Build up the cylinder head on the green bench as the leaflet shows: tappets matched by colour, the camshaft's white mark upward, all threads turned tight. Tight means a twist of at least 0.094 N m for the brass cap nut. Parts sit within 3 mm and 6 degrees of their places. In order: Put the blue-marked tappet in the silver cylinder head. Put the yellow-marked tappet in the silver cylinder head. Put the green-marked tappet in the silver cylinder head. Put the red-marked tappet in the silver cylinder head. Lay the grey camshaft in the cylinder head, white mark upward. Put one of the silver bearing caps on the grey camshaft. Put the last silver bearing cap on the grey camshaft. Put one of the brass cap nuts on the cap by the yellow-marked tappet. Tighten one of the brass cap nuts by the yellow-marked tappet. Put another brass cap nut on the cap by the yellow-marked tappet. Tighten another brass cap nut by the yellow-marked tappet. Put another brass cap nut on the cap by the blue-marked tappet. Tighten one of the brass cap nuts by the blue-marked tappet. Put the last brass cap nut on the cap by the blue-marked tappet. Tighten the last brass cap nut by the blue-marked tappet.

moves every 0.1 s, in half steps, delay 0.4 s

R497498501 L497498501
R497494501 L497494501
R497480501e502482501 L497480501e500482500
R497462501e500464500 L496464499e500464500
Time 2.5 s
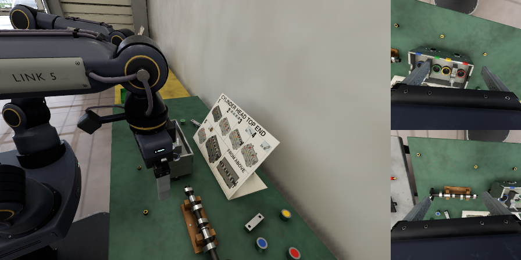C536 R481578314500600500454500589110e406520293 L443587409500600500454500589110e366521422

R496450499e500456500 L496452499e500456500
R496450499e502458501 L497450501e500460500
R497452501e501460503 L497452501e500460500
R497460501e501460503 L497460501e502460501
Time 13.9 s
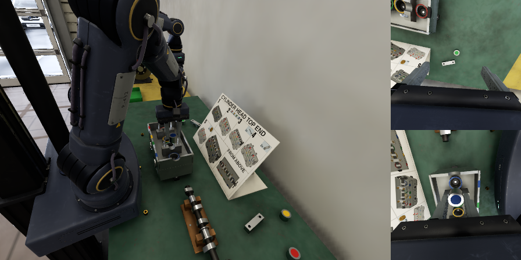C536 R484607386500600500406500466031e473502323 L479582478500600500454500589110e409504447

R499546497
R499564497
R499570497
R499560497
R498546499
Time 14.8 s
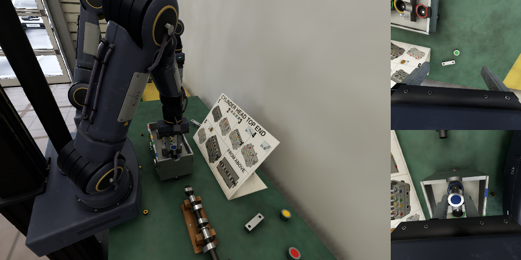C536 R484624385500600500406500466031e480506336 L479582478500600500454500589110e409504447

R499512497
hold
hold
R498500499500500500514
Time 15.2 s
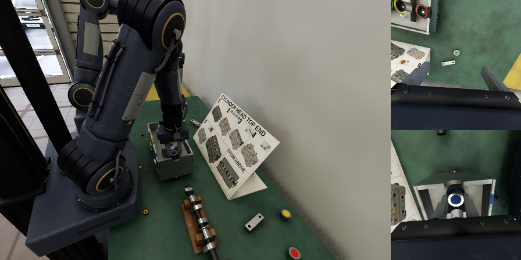C536 R484631385500600500406500466031e482508341 L479582478500600500454500589110e409504447

hold
hold
R499500497
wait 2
R499494497
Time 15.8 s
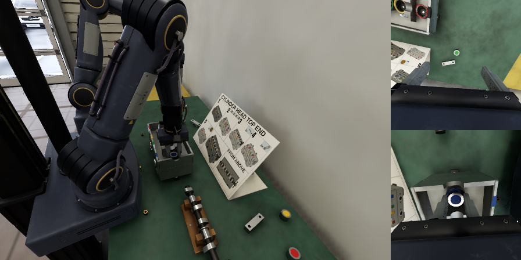C536 R484632385500600500406500466034e482508342 L479582478500600500454500589110e409504447

R498476499
R498452499500500500505
R501424498
R503412492
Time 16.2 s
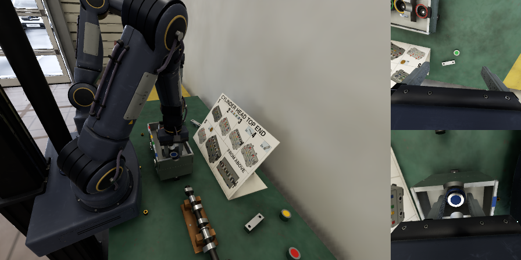C536 R484631385500600500406500466045e482508341 L479582478500600500454500589110e409504447

R517432468
R537466440
R553494423
R558514420
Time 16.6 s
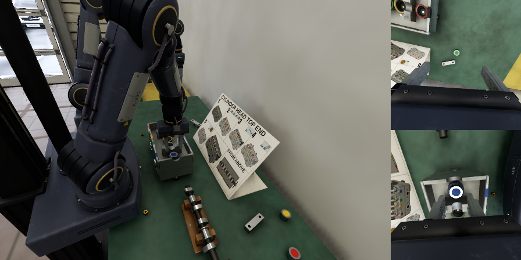C536 R484617385500600500406500467050e477503329 L479582478500600500454500589110e409504447

R565522425
R569522430
R575524432
R580524438
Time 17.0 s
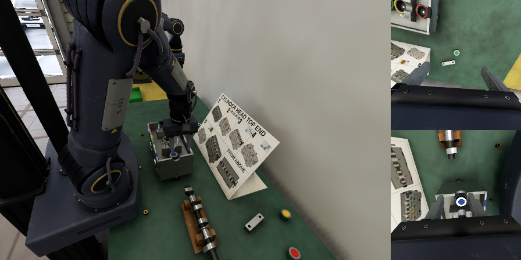C536 R495614370500600500406500466050e474502316 L479582478500600500454500589110e409504447

R586524444
R587522455
R589524460
R594524466
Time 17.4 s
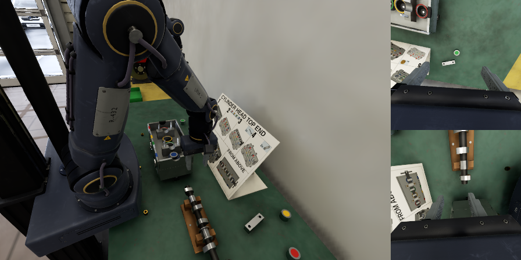C536 R512620355500600500406500466050e478505312 L479581478500600500454500589110e409504447

R593522474e554532516
R595522479
R597522481
R597524481
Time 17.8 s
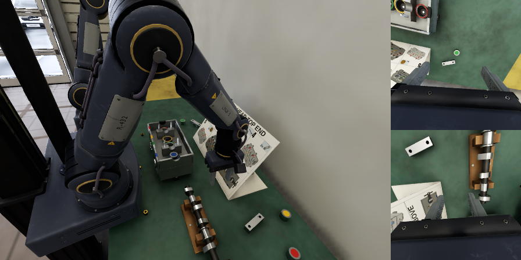C536 R532625346499600500406499466050e488510313 L479582478500600500454500589110e409504447

R596522483
R598522484
R595522485501500498500
R598524484
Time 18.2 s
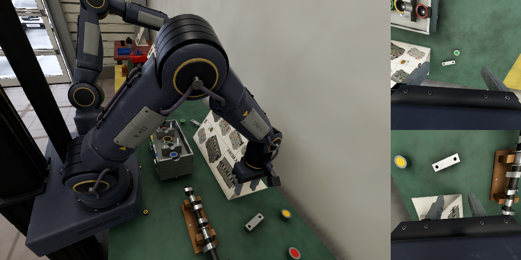C536 R554630342499600500406499466050e501520316 L479582478500600500454500589110e409504447

R596524483
R590526483
R558530490
R528532497
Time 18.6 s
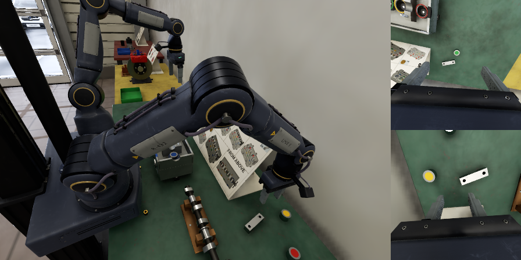C536 R576636338499600500406499466050e513534317 L479581478500600500454500589110e409504447

R509520499
R500506500
hold
hold
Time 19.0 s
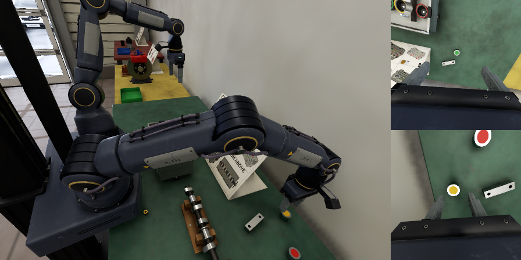C536 R590643336499600500406499466050e521549319 L479582478500600500454500589110e409504447

hold
hold
R497496503
hold
hold
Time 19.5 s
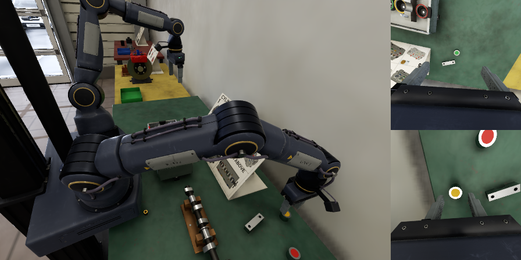C536 R590644336500600500406500466050e521550320 L479581478500600500454500589110e409504447

hold
R498512499
R498526499
R498532499
R497532501
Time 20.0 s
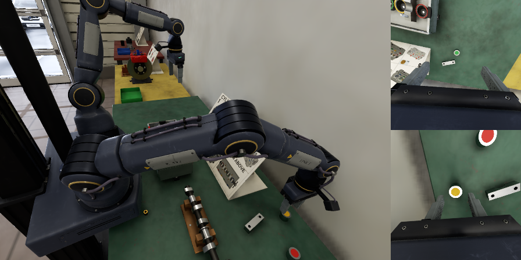C536 R590644336500600500406500466050e521549320 L479581478500600500454500589110e409504447

R498526499
R498520499
hold
R498500499
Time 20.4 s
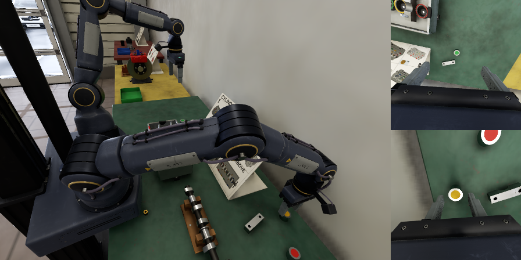C536 R590649336500600500406500466050e523553320 L479581478500600500454500589110e409504447

R498498499500500500468
hold
hold
hold
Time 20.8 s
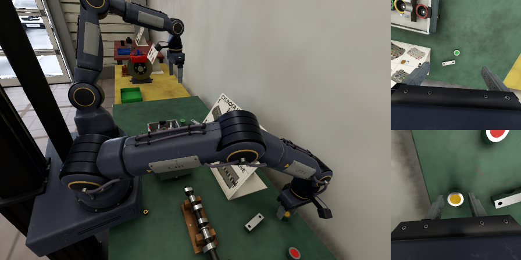C536 R590653336500600500406500466050e523555320 L479581478500600500454500589110e409504447

hold
hold
R497494501
R494474500
